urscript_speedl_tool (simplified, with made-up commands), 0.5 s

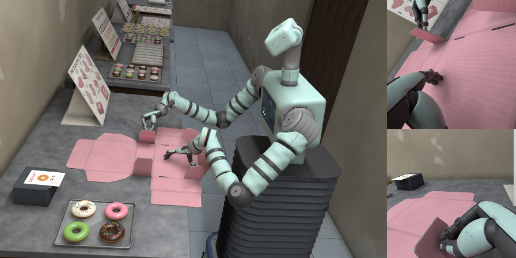R -104 808 1446, 3 62 -78, -100 0 -4, 0, tips 11 33 104, 18 40 105, 4 41 105. L 61 878 1313, 0 100 -1, 90 0 -43, 81, tips 13 31 89, 18 -110 90, 3 -112 89. Base. Camera 1676, 6 47 88, 99 -13 0

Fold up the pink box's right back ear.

right: speedl(in_tool([0.010, 0.000, 0.095, 0.00, -0.21, 0.00]), a=5)
right: rq_move(255)
right: set_thumb([0.000, 0.000, 0.000])
right: set_index([0.000, 0.000, 0.000])
right: set_middle([0.000, 0.000, 0.000])
left: speedl(in_tool([-0.001, 0.000, 0.000, 0.00, 0.00, 0.00]), a=5)
left: rq_move(0)
left: set_thumb([0.000, 0.000, 0.000])
left: set_index([0.000, 0.000, 0.000])
left: set_middle([0.000, 0.005, 0.002])
set_base([0.000, 0.000, 0.000])
